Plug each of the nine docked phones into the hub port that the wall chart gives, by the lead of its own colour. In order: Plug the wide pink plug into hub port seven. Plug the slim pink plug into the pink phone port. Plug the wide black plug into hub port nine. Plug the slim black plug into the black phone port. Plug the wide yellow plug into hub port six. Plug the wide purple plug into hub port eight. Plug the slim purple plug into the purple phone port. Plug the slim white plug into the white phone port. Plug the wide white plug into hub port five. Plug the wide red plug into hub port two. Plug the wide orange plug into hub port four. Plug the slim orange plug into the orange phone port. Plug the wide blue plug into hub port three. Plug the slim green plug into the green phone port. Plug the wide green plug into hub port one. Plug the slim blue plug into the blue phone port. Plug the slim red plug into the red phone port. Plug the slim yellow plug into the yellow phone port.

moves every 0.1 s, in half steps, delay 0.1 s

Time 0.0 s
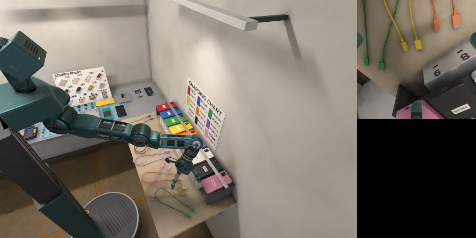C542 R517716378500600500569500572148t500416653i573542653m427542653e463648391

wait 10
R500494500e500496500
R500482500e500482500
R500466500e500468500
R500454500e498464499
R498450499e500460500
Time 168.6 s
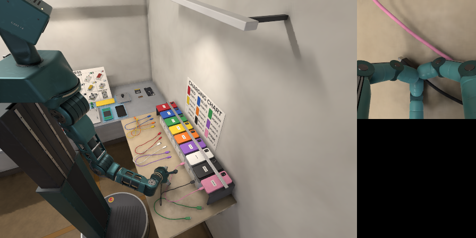C542 R489748396518589541472545415001t500494632i509505637m492505637e413684376

R495488550493500477500
R498492561492500474500t500509494i479488480
R500494562492500474500
R501496555493500477500
R502500538496500480500m522487479
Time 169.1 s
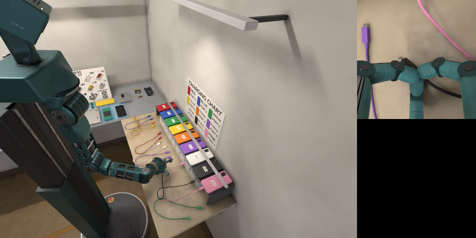C542 R489745409536587535481543412000t500495632i509505637m492505638e401684379

R502506521498500486500
R500510509498500490500
R499510502499500493500
R497508501
hold
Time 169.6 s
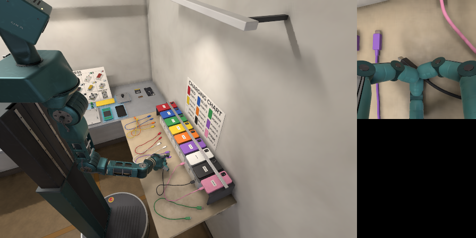C542 R489747415546583532486542411000t500495632i509505638m492505638e398684378

hold
R500500500
hold
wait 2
Rt500509494i480488481m521488480
Rt500503498i488493488m513493488
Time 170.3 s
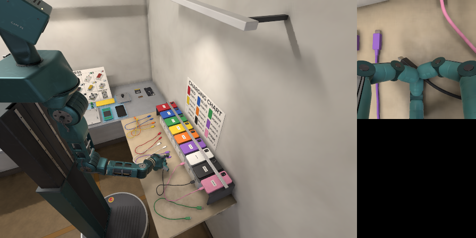C542 R489747415547582532486543411000t500495632i509505638m492505638e398684378

Rt500494503i499499496m501499496
Rt500490504i505503499m495503499
Ri506503499m494504499
Rt500493503i506503500m494504500
Ri502501500m494503500
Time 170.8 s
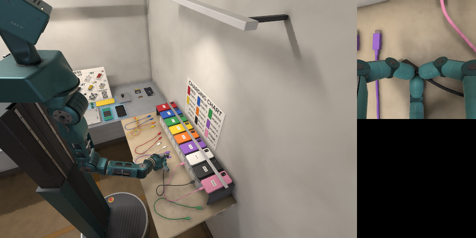C542 R489747415547582532486543411010t500486636i512507636m490506636e398684378

Rt500499500m495503501
Rm495503502
hold
Rm496502503
R496500498499498502500
R495498496499496506500m496502503
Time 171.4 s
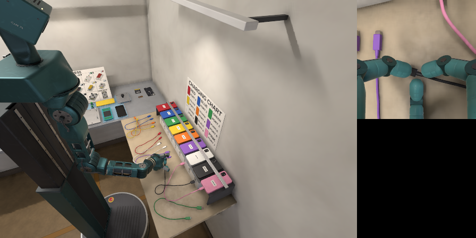C542 R489746415547582532486543411016t500484636i514508636m486508635e398684378

R498496495502492510500m497502503
R503494495504490515500
R505492494503490517500m502499500
R503490493503488517500m503498498
R503492493502488519500
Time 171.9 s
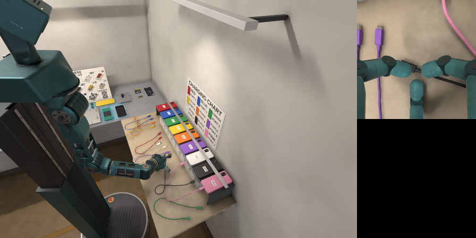C542 R489745413535586536488543410018t500484636i514508636m483510638e403684378

R503492493504488520500
R504492495505488518500
R505494494503490517500
R505494494502490519500
R504492495503490517500
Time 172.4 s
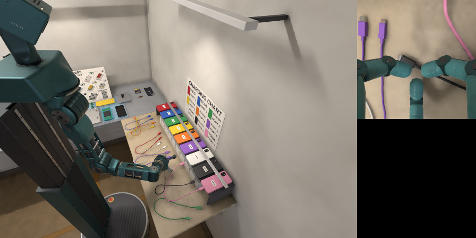C542 R489743412517589543490544411016t500484636i514508636m486508636e414684378

R503494497503492512500
R501496498500494509500
R499498497500496504500
hold
R500500500
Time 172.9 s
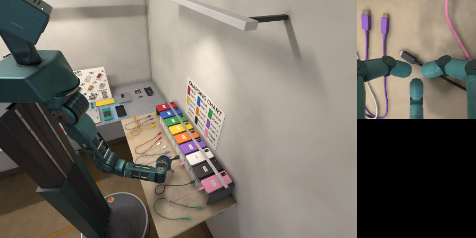C542 R489742411504589545492545411016t500484636i514508636m486508636e421683377

hold
R500504504500498500500
R500510509500494500500
R499516513500488500500
R498522514500486500500
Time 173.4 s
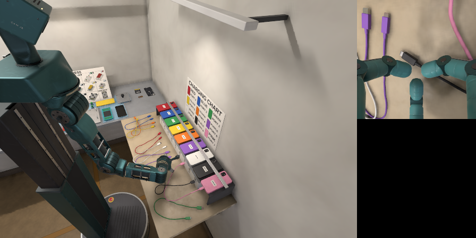C542 R489743412503589545495545411016t500484636i514508636m486508636e423683377

R498522514500486500500
R499518513500490500500
R499514506
R498514504
R499510502
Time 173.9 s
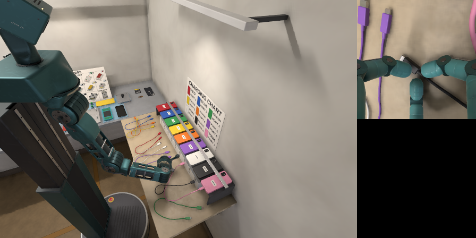C542 R489749415499589545502545411016t500484636i514508636m486508636e428681377

hold
R500502500
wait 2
Rt500504500i497498500m503498500
Rt500505500i496498500m504498500
Ri496498500
Rt500501499i498499499m502499499
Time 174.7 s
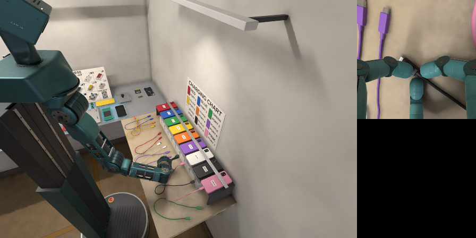C542 R488749415499589545502545411011t500487636i512507636m488507636e428681377

Rt500505496i493496495m507496495
Rt500509493i488493490m512493490
Rt500511492i485491487m515491487
Rt500507496i486492489m514492489
Rt500505497i487493490m513493490
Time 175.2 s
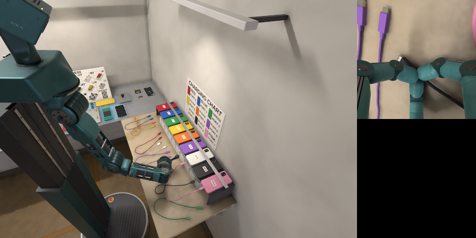C542 R488750415499589545502545411001t500494632i509505635m491505635e428681377

R502502501t500504499i489493492m511493492
Rt500503499i490494493m510494493
Rt500502500i492495495m508495495
Rt500501501i494496496m506496496
Rt500500501i495497497m505497497
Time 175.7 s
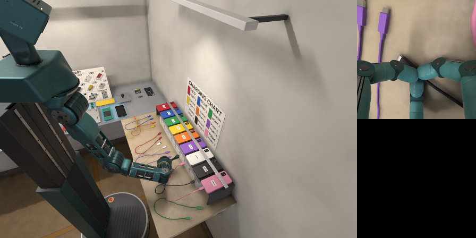C542 R488750415499589545502545411001t500494633i509505636m491505636e429681377

Rt500499502i496498498m504498498
Ri497498498m503498498
Ri498499498m502499498
R500498500t500501500i494497496m506497496
R501488498500504500500t500506496i488493490m512493490
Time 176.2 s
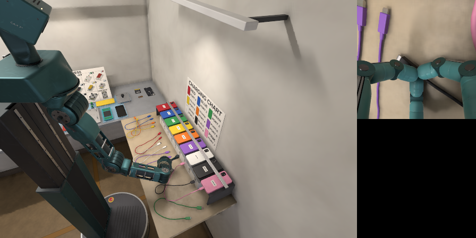C542 R489749415499589545502545411002t500493634i509505637m491505637e429681377

R503474493501510498500t500511492i482490483m518490483
R507454479503516499500t500512491i480489481m520489481
R509440467503524499500
R511434461503530499500
R514432460503534499500
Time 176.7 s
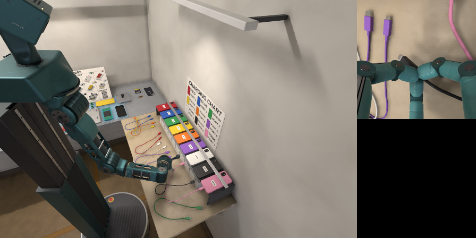C542 R490740411505589546492546412000t500495634i509505637m491505636e422683376

R517430459503534499500
R517432459503534499500
R518438456503534499500
R522448448501534498500
R531462442501534498500
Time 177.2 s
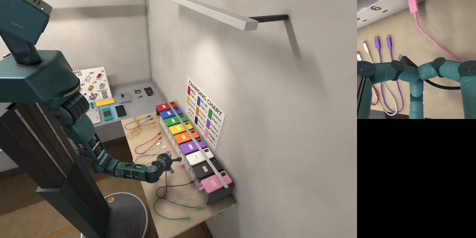C542 R495722400520587544465549420000t500495634i509505637m491505636e413684376

R537474438503534497500
R543482434503534497500
R543488434501534498500
R544492439501534498500
R543498449501534498500
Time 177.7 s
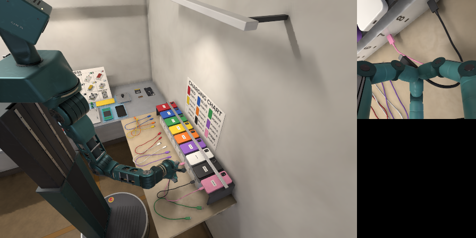C542 R506714380536586536441551438000t500494634i509505637m491505637e415684374

R538504474501530498500
R537514497501526498500
R536526517501526498500
R538530528501524498500
R536528532501522498500
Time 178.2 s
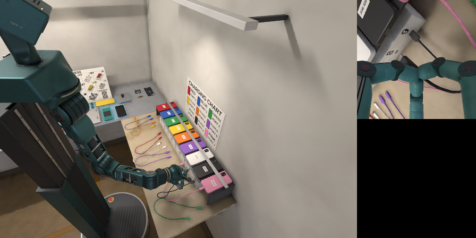C542 R516717376545585528428553455000t500495634i509505637m491505637e416684375

R535522529501518498500
R528516520501512498500
R519508511
hold
hold
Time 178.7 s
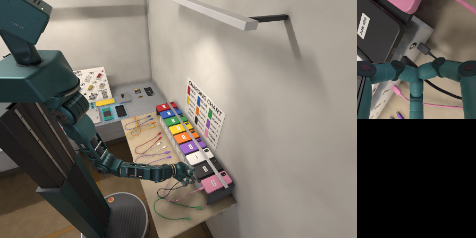C542 R525723382549584522423554465000t500495634i509505637m491505637e418684376

hold
R502500501506502492500
R504500500509504484500
R506500501508504488500
R508500502
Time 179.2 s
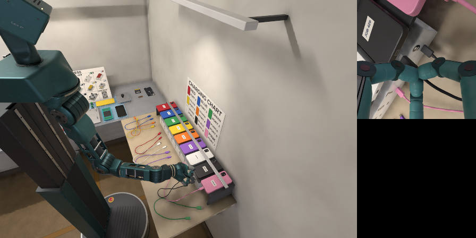C542 R525722383554581524426559468000t500495634i509505637m491505637e416684376

R511500505
R511500505
R513498506
R515498507
R518498508
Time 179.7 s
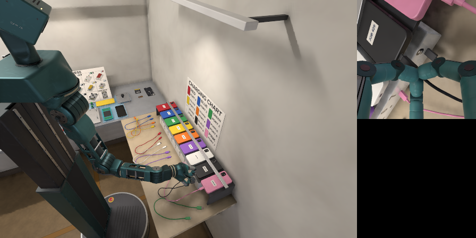C542 R527722383556579525427561470000t500495634i509505637m491505637e418684376

R520498509
R518500508
hold
R509498504
R504498502
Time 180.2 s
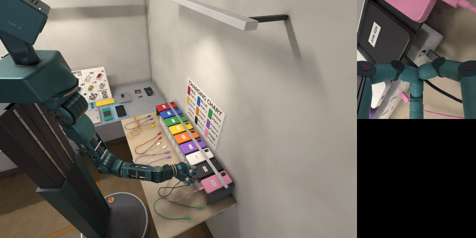C542 R528722384556579525427561470000t500495634i509505637m491505636e419683376

R500500500
R498500499
hold
hold
hold
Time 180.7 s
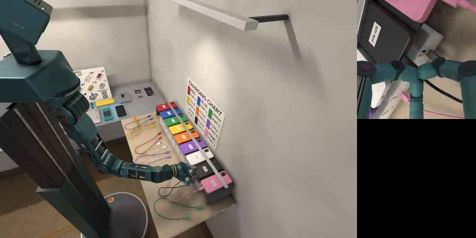C542 R528722384556579525427561470000t500495634i509505637m491505637e418684376

R498500499
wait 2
Rt500510492i482489483m518490483
Rt500502497i490494491m510494491
Rt500493501i501501498m499501498
Rt500490503i505503500m495503500
R496498498t500491503i506504500m494503500
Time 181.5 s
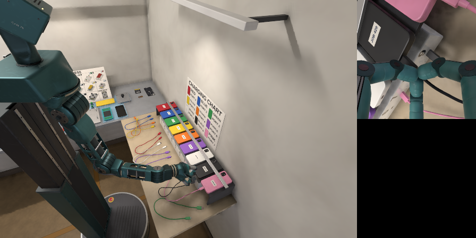C542 R528722384556579525427561470003t500491634i509505636m491505636e418683376

hold
Ri502501500
hold
R496496498
R487488494m501500500
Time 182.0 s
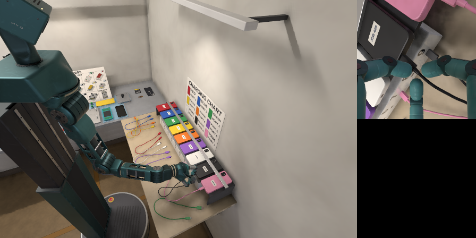C542 R528722383556579525427561470016t500484637i514508636m486508636e418684376

R476482495498496499500
R466478502494490499500
R459480517488484497500
R453484536485476495500
R450490547481472493500
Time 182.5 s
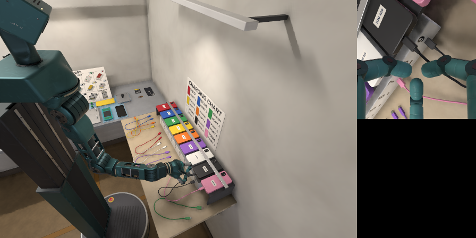C542 R519717385555580525431560460016t500484637i514508636m486508636e412684377

R452492548482470492500
R455494550482470492500
R459498552481470493500
R463502556481468493500
R467504557481468493500
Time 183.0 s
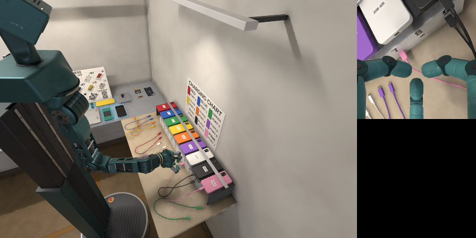C542 R506716401553581525453553430016t500484637i514508636m486508636e401684379

R469506558481470493500
R468508560481470493500
R468510560481470493500
R469510558481470493500
R469510558481470493500
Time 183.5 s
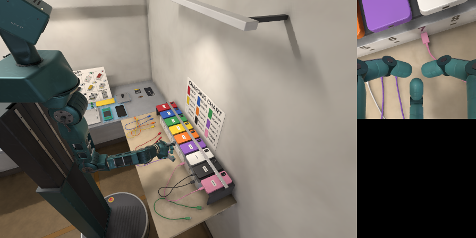C542 R498718415552582524476541412016t500484637i514508636m486508636e399684378

R470508561481470493500
R471508559483470494500
R469508558484470492500
R469510558482470492500
R469510558481470493500
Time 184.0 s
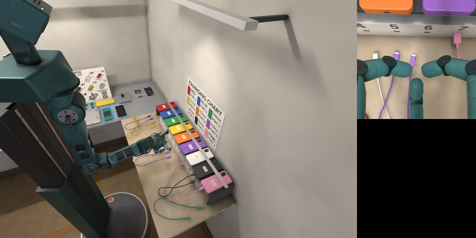C542 R489721433551583523507523403016t500484637i514508636m486508636e401684376

R469510558481470493500
R468510560481470493500
R465512567482470496500
R457518579484470497500
R455520589486470498500
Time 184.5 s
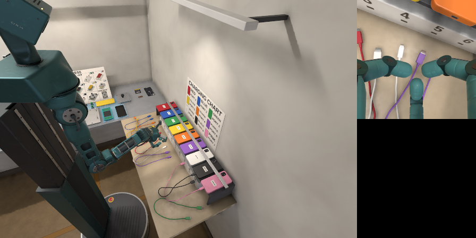C542 R481724449549584522532506405016t500484637i514508636m486508636e406684378

R453520593486470498500
R453520593486470498500
R452522590486468498500
R452520590486468498500
R449520591486470498500
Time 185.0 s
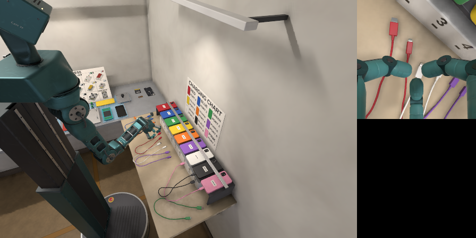C542 R468730474545586523557492418016t500484637i514508636m486508636e414683390

R452524590487470500500
R455530589485470500500
R459534585486472498500
R465536572489474499500
R474530556492480498500
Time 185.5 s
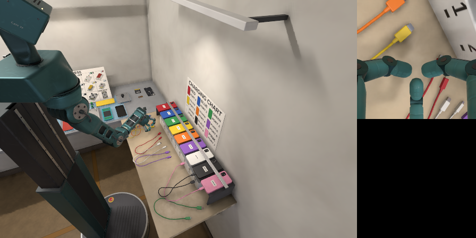C542 R456738498541588522576480438016t500484637i514508636m486508636e420676411

R482520538494486499500
R488512521497492501500
hold
hold
R501498498500500500500
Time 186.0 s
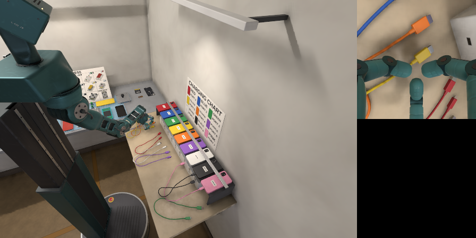C542 R453742505540589522581477447016t500484637i514508636m486508636e422670423

hold
hold
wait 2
R502500501
hold
R502500501
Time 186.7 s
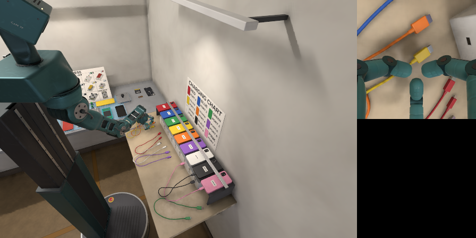C542 R453742505540589522581477447016t500484637i514508636m486508636e422670423

hold
hold
R507512503500502500500
R513524506
R512528508501504498500
R510524507
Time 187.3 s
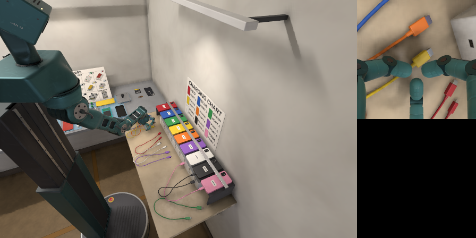C542 R455745506540589522581477446016t500484637i514508636m486508636e423668425

R505516503501502498500
R504510502
R502508501
R502506501498500504500
hold
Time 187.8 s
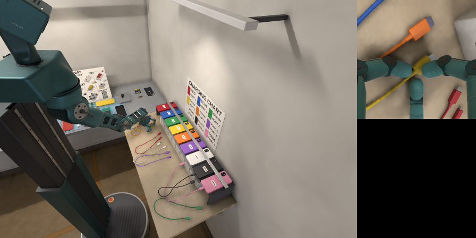C542 R456749507541589521580476444016t500484637i514508636m486508636e425665429

hold
hold
hold
R500502500
R500504500
R500500500t500499500
